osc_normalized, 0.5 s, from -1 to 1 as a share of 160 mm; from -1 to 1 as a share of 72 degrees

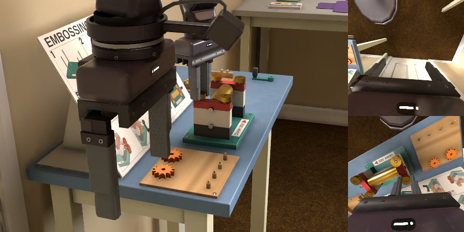R 554 -149 111, 0 0 -100, 34 94 0, 23. L 433 420 242, 0 0 -100, 0 100 0, 110. Base. Camera 239 812 484, 34 -86 -39, -93 -35 -2

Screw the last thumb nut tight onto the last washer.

[0.000, 0.001, 0.000, -0.006, 0.004, -0.015, 0.31, 0.000, 0.000, 0.000, 0.000, 0.000, 0.000, -1.00, 0.000, 0.000, 0.000]
